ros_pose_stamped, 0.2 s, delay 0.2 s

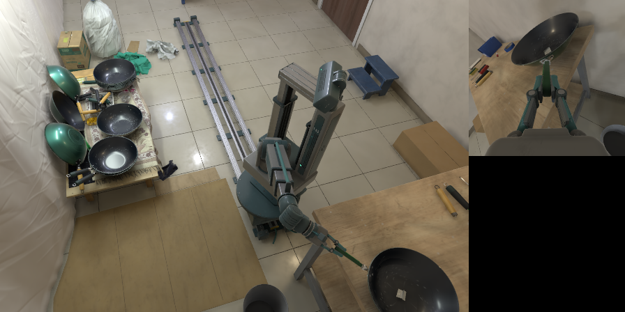R 348 606 655, -34 89 -32, 88 19 -43, 12. Base. Camera 997 644 1827, -43 -43 -79, -75 66 5
pose: {position: {x: 0.3477, y: 0.6062, z: 0.6555}, orientation: {x: -0.603, y: -0.543, z: -0.210, w: 0.546}}
gripper: {position: 0.0120}
base: {forward: 0.0000, left: 0.0000, turn_left: 0.000}

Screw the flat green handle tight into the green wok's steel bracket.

pose: {position: {x: 0.3477, y: 0.6063, z: 0.6546}, orientation: {x: -0.604, y: -0.545, z: -0.209, w: 0.542}}
gripper: {position: 0.0381}
base: {forward: -0.0001, left: -0.0002, turn_left: 0.000}
